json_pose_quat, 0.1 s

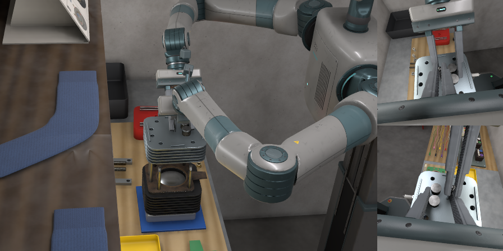R 521 -2 334, 0 71 -71, 100 0 -1, 48. L 541 -2 374, 0 -71 -71, -100 0 0, 7. Base. Camera 796 1455 1394, -16 -80 -58, -99 15 6
{"right": {"position": [0.521, -0.002, 0.334], "rotation": [0.272, -0.656, -0.651, -0.268], "gripper": 0.048}, "left": {"position": [0.541, -0.002, 0.374], "rotation": [0.271, 0.655, -0.652, 0.271], "gripper": 0.007}, "base": [0.000, 0.000, 0.000]}

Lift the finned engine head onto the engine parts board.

{"right": {"position": [0.520, -0.014, 0.337], "rotation": [0.274, -0.656, -0.649, -0.271], "gripper": 0.038}, "left": {"position": [0.540, -0.012, 0.377], "rotation": [0.271, 0.652, -0.653, 0.274], "gripper": 0.000}}
